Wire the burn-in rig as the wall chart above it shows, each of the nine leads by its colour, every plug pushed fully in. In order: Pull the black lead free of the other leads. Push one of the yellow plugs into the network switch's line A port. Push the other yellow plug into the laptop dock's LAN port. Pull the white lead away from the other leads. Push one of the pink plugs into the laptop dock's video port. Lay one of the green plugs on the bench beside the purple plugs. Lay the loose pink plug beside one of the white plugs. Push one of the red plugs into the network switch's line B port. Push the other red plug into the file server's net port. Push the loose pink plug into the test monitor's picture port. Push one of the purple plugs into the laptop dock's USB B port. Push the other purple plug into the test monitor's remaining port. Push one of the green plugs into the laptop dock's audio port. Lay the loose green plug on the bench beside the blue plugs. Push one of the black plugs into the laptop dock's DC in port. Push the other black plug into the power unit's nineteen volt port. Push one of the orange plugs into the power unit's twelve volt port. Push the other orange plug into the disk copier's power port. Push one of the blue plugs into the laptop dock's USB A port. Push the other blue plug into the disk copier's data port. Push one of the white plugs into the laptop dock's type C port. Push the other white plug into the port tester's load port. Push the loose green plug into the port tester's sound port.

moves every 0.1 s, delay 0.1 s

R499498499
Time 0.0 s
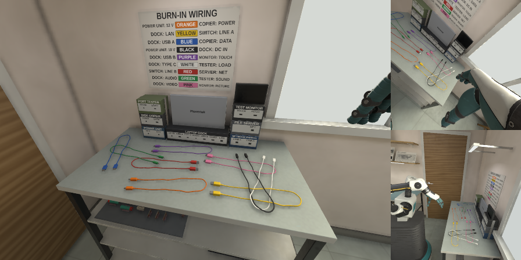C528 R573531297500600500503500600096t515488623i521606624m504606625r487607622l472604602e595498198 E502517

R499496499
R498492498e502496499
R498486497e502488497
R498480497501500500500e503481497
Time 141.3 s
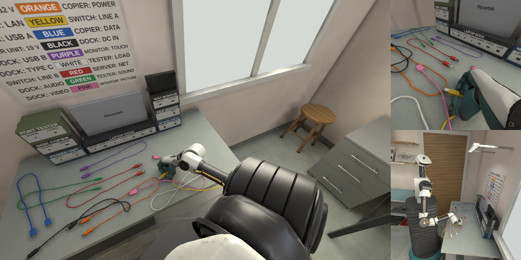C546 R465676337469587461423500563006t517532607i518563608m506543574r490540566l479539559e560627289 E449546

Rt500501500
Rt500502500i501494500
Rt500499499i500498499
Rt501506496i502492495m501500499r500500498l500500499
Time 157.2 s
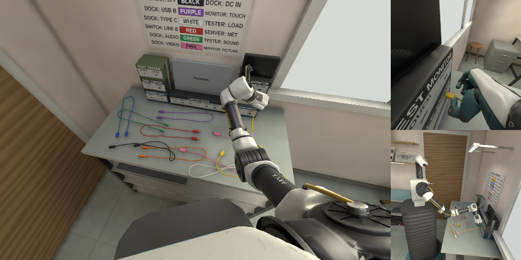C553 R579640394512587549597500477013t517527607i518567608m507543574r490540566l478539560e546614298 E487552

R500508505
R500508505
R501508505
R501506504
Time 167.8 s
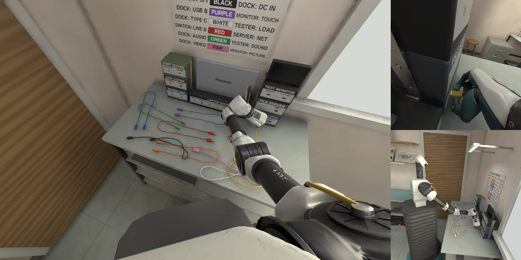C553 R589666389523588540590496457003t513534606i518559610m507545563r490543556l478542551e546610303 E487552

R504497512t507518489
Rt509519489i505478484
hold
hold
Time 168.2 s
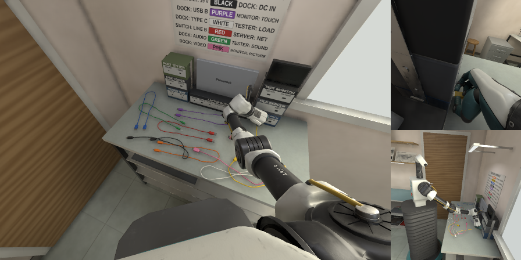C553 R590666391523588540590496457002t511534606i518559610m507545563r490543556l478542551e546607306 E487552

hold
hold
R500497502t507518489i504480486
R499498499500500500500t503509496i502490495
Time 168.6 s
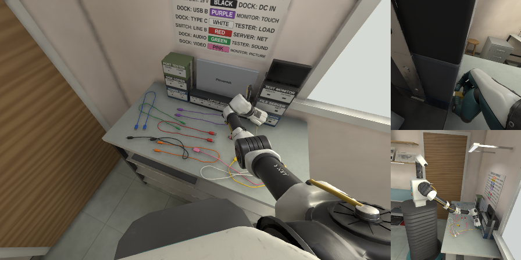C553 R590666391523588540590496457003t512534606i518559610m507545563r490543556l478542551e546607306 E487552

R499498498t499500500i500501500
R498499497t499497501i499503500
R495501489t499495501i499505500
R491504481
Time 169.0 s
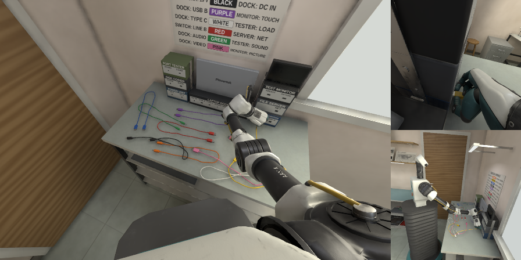C553 R589666389523588541590496456006t511532607i518561610m507545563r490543556l478542551e546609303 E487552

R490504478t501499499i499503499m500500502r500499501l500499501
R492502482t504501499i500501499m500499506r500499502l500500503
R495501489t505502499i500500499r500498506l501498505
Rt504501500m499500506r500499504l501497504
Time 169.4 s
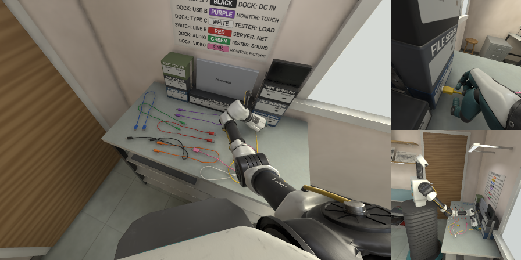C553 R586668382523588541590496457009t514530606i517564609m507544567r490542557l478542553e546617295 E487552

Ri500499499m499500506l501498504
Rt502504500i501494499r500499505l500499504
Rm500500503
Ri501495500
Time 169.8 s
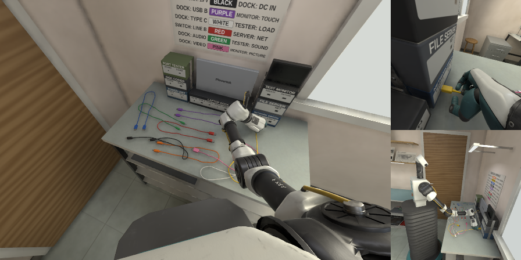C553 R586669382523588540590496457005t517533607i518561608m506543573r490540564l478539559e546617294 E487552

Rt500502500i500495500
Ri500495500
Rt500502500i501495500
Rt500503500i501495500
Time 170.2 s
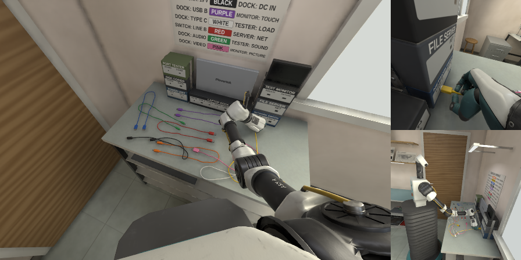C553 R586669382523588540590496457000t517536607i519555608m506543574r490540566l478539560e546618294 E487552

Rt500503500i501495499
Rt500503500i500500499
Rt500502499
Rt501507496i501492495m500500499r500501499l501500499
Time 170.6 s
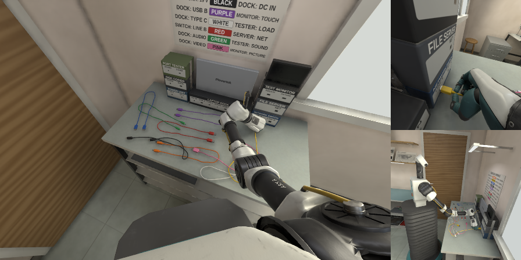C553 R586669382523588540590496457000t517538607i519554609m506544574r490540566l478539560e546618294 E487552

Rt502512493i503486492m500500497r500500497l501500497
Rt501509495i502489494
Rt501509494i502489493m500500497r500500497l501500497
Rt501512493i502487492m500500497r500500497l501501497
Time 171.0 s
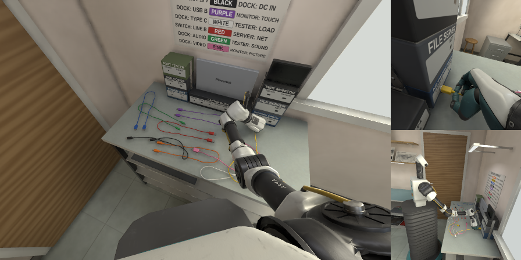C553 R586669382523588540590496457000t518539606i520552608m506543571r490540563l479539557e546618294 E487552

Rt501514491i502486490m500500497r500500497
Rt502516490i503484489m500500497r500500497l500500498
R500497500t502518488i503482487m500500497r500501497l500500498
R501497501t502519488i504481486m500500497l500500498
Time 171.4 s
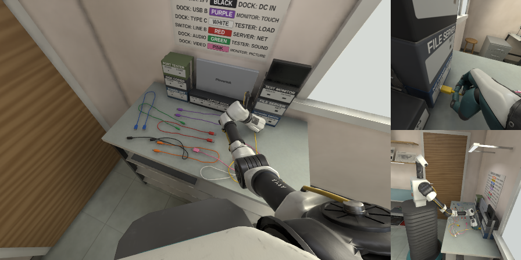C553 R585669382523588540590496457000t518541605i519550607m506544567r491540559l479540554e546618294 E487552

R503496504t502518488m500500497l500501498
R503496506r499501499
R504495509t502515491i504485489m500501498l500501499
R504495511t501512493i503487491m500501500r499502500l500501500
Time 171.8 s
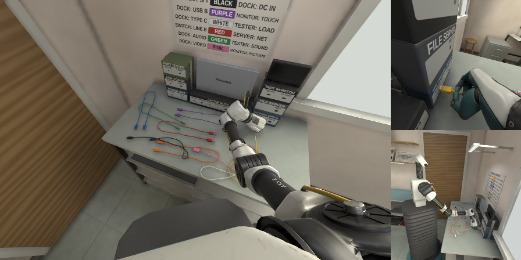C553 R586668382523589540590496456000t518541605i520550607m506544564r490541557l479540552e546617295 E487552

R504495512t501509495i502490494m500501501l500501501
R505495512t501506497i502492496m500500502r500500502l500500502
R505495511t500503499i501495498m500499503r500499502
Rt500502499i501496498m500499504r500499503l501499503
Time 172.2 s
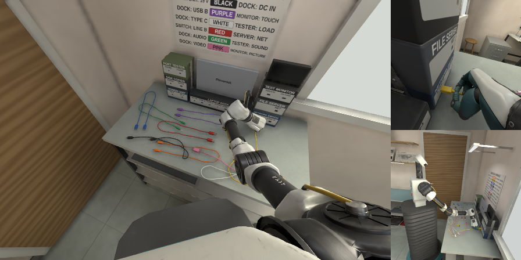C553 R587669384523589540590496456000t518541605i519550607m506544564r490542558l478541552e546616298 E487552

Rm500500504r500499503
Rt500503499i501495498l501499502
R503495509m500500502
R501496503t500499500i500500499m500500502r500500502l500500502
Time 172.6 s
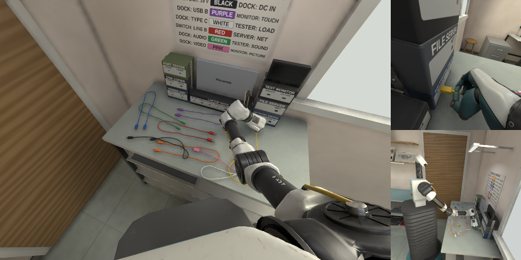C553 R587669384524589540590496456000t518541605i520551607m506544569r490541562l479540556e547616298 E487552

R499498498t500494501i499507500m500499503l500499502
R500498497t499491503i498511501m500499503r500500502l500499503
Rt500492503i499510500m500500502r500500502l500500502
R498496497t500495500i499506500m500501502r500500502l500500502
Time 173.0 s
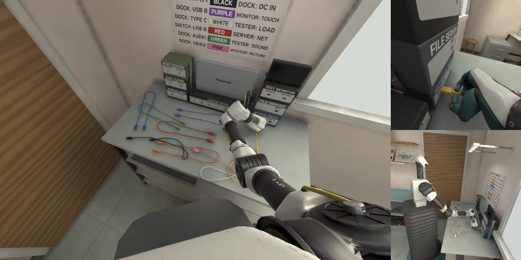C553 R586669382523588541590496457003t518534607i518559608m506543573r490541564l479539558e546617294 E487552

R497494496t500499499i500502500
R498491496r500499501
R498487496
R497482496
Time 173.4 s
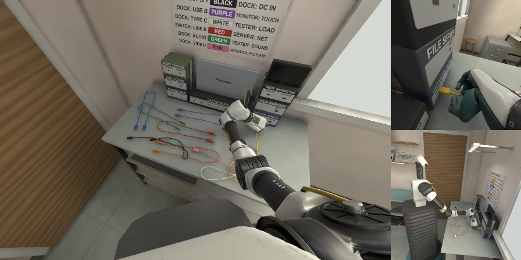C553 R586666381523588540590496457007t518531607i518563608m506544574r490540566l478539560e546618293 E487552

R495479491500502500500t500497500i500503500
R496481482502505498500
R499486472505510496500
R508491461507515495500
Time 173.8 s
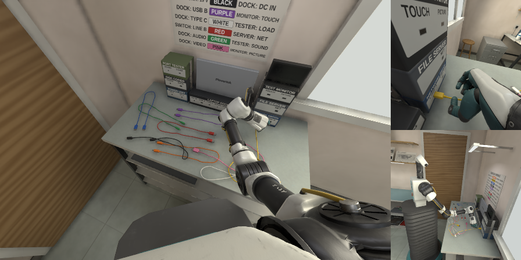C553 R585659376527587541588496452011t518529607i518566608m506544574r490540566l478539560e547621289 E487552

R517494454509518494500
R525497452510520493500
R529500456511520492500
R528500463510518493500
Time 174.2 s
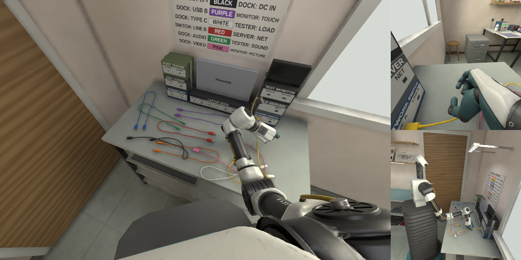C553 R594657357545578543572497430012t518528607i518566608m506544574r490540566l478539560e551627278 E487552

R521500471507514495500
R515500479505510496500
R509499486503506497500
R504498494
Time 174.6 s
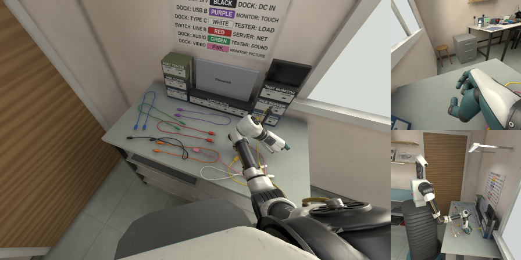C553 R602658346558570541558500418012t518528607i518566608m506544574r490540566l478539560e558629270 E487552

R500498498500501500500
hold
R499499500
B501501500
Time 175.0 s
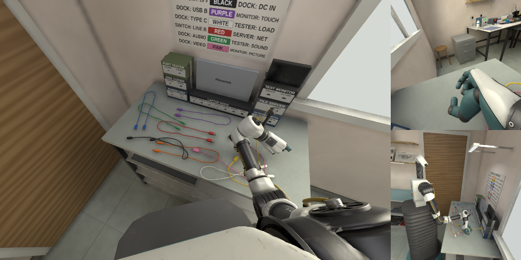C553 R603657345559570540556500417012t518528607i518566608m506544574r490540566l478539560e559630269 E487552

B504506498
B508515496
B514525493
B520533490
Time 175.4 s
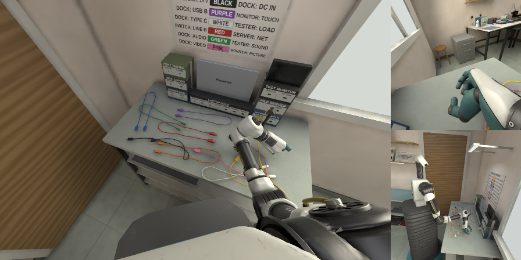C553 R602658346559570540556500417012t518528607i518566608m506544574r490540566l478539560e558630269 E487552

B525541488
B528548486
B531553484
B534556483
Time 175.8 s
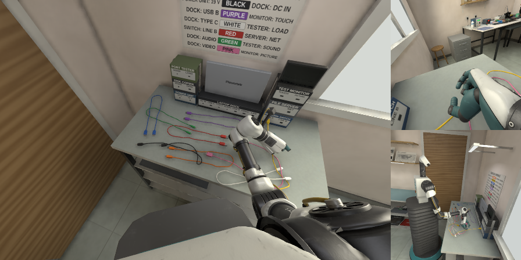C553 R602657346559570540556500417012t518528607i518566608m506544574r490540566l478539560e561630269 E487552

B535558483
B535558483
B535557483
B533555484
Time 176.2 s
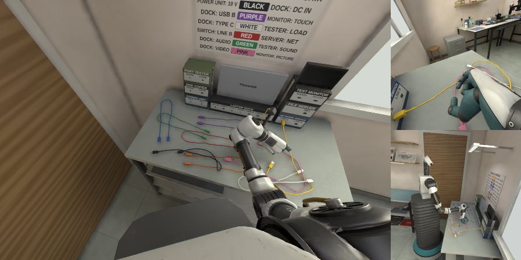C553 R603657346559570540556500417012t518528607i518566608m506544574r490540566l478539560e562630269 E487552

B530550485
B526544487
B522537489
B517529491
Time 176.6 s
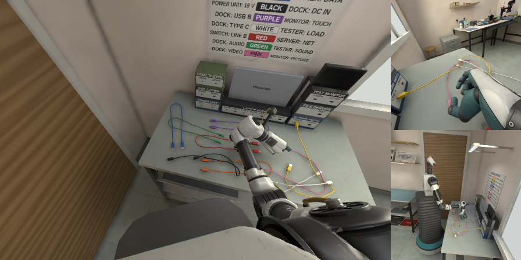C553 R604658345559570540556500417012t518528607i518566608m506544574r490540566l478539560e563629268 E487552

B511520494
B506510497
hold
hold
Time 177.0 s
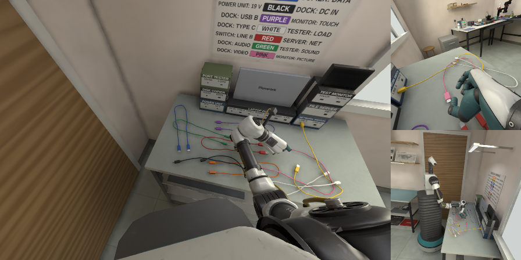C553 R604657345559570540556500417012t518528607i518566608m506544574r490540566l478539560e561629269 E487552

hold
hold
hold
hold
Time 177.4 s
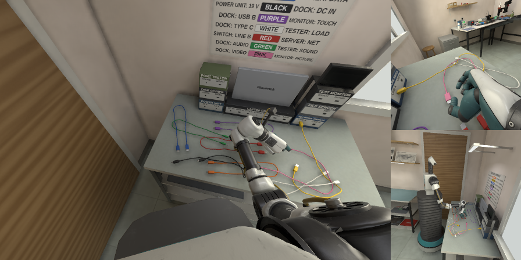C553 R603658346559570540556500417012t518528607i518566608m506544574r490540566l478539560e559629269 E487552

hold
hold
hold
hold
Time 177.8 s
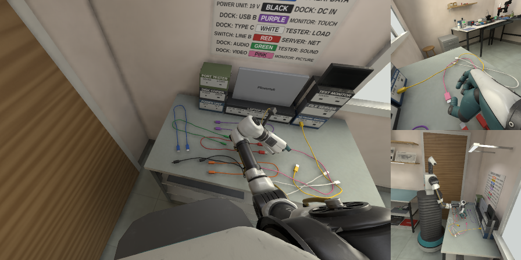C553 R603658346559570540556500417012t518528607i518566608m506544574r490540566l478539560e559629269 E487552

R502498492499498501500
R505499482498496502500
R510499470496494504500
R514499460495491505500
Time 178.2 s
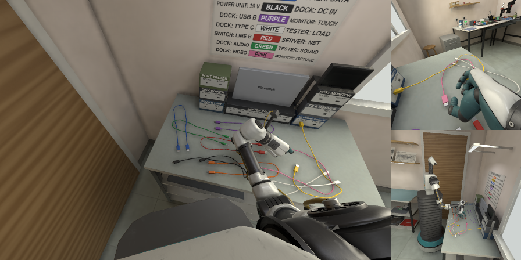C553 R605658341556572541560500420012t518528607i518566608m506544574r490540566l478539560e562630265 E487552

R518501450493488506500
R520503446492486507500
R517509455492487508500
R513515468493490507500
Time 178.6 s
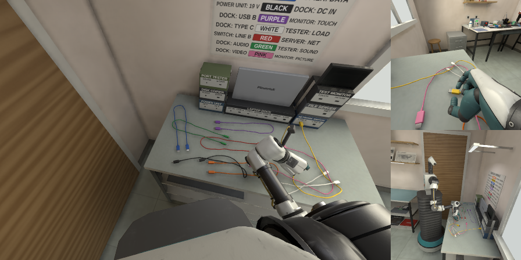C553 R612660321541581542573498432012t518528607i518566608m506544574r490540566l478539560e580627243 E487552

R509517483494493505500
R506514494496495504500
R503507500498497503500
hold
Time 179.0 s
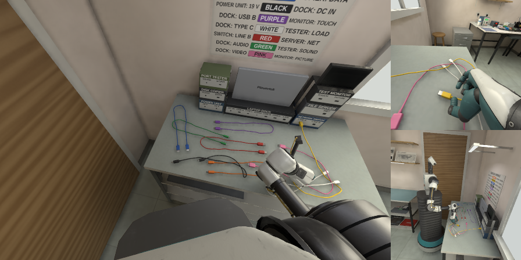C553 R615667314530587540580500440012t518528607i518566608m506544574r490540566l478539560e592619232 E487552

R499499500
hold
R500500501
R504504508
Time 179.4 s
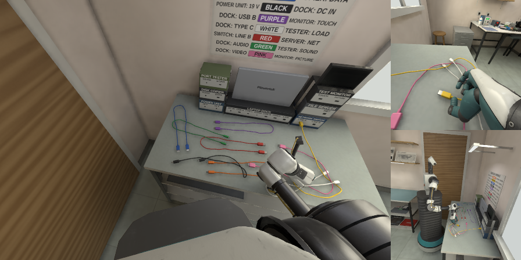C553 R616667314530587540580500440012t518528607i518566608m506544574r490540566l478539560e593618232 E487552

R508510514500499499500
R506513512
R502511507
R500508502
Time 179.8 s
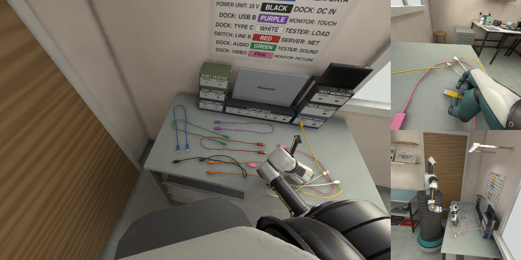C553 R618672318530587540580500441012t518528607i518566608m506544574r490540566l478539560e590620235 E487552

R499505500
hold
R499500500
hold
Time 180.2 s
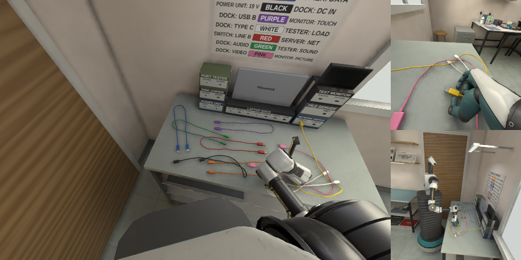C553 R618674318530587540580500441012t518528607i518566608m506544574r490540566l478539560e589622236 E487552

Rt500505500i500495500
hold
Ri500495500
Ri501495500
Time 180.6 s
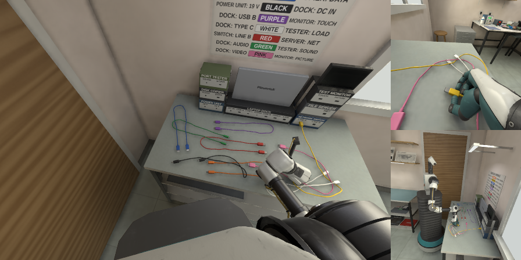C553 R618674318530587540580500441006t518532607i518562608m506544574r490540566l478539560e589622236 E487552

Ri501495500
Rt500505497i501492496m500500499r500500499l501500499
Rt502515492i503485491m500500497r500500497l501500497
Rt503522487i505480486
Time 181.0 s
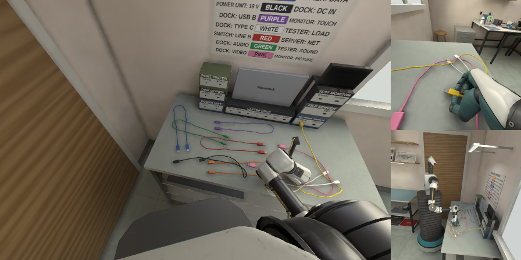C553 R618674318530587540580500441004t517533607i518559608m506544574r490540566l479539560e589622236 E487552

Ri505480486m500500497r500500497l501500497
Ri505479486m500500497r500500497l501500497
R499498501m500500497
R499496501m500500497r500500497l500500498
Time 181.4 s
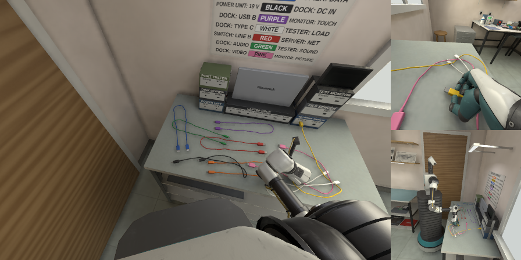C553 R618674318530587540581500441003t518533607i518559609m507544569r490540561l479539555e589622236 E487552

R499493501t502522486i505479485m500500497l500500498
R499491500m500500497r500501497l500501498
R499492500499500500500
R499495500m500500497l500501499
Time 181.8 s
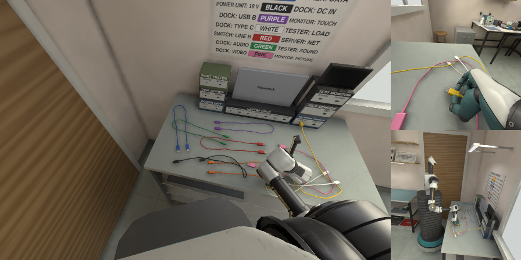C553 R618672318530587540580500441003t518533607i518559609m507544566r490540558l479540553e590621236 E487552

hold
Rm500501498r500501499l500501499
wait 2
Rr499501499l500501499
R499499502
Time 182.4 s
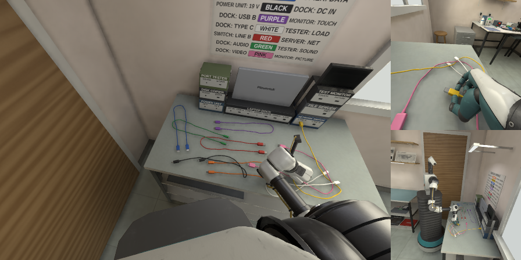C553 R618671318530587540581499441003t518533607i518559609m507545563r490541557l478541551e590620236 E487552

hold
hold
hold
R499492502500499499500
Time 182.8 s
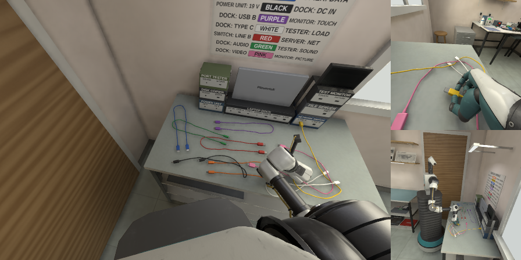C553 R618671319530587540581499441003t518533607i518559609m507545563r490542556l478542551e590621236 E487552

R499484505500497499500
R500475512500496498500
R501470521499494498500
R502471535499492498500
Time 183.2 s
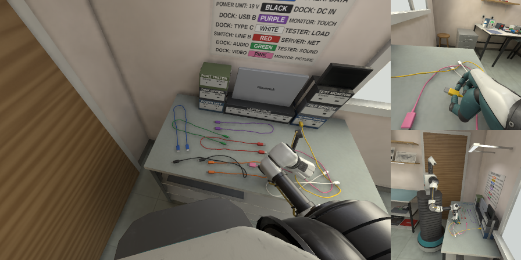C553 R619664322530586541583498444003t518533607i518559609m507545563r490542556l478542551e593619237 E487552

R503476547499491499500
R503484554499491499500
R504491556499490499500
R504498556499490500500
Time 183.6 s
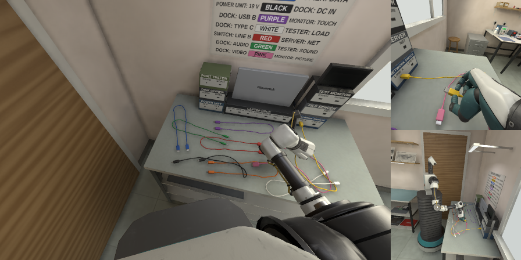C553 R620656342525587543590496456003t518533607i518559609m507545563r490542556l478542551e592619251 E487552

R504502556498491500500
R504507554498491500500
R504512550498491501500
R504516541498492501500
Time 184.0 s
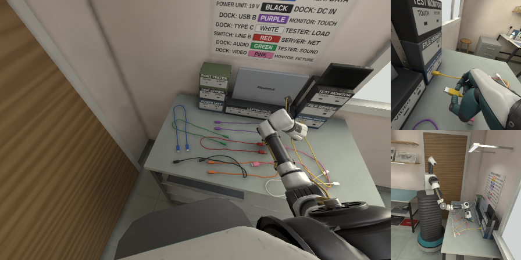C553 R622658365519588543595495469003t518534607i518559609m507545563r490542556l478542551e581621270 E487552

R503517531498494501500
R502514520499496500500
R501510512500497500500
R500505504500498500500
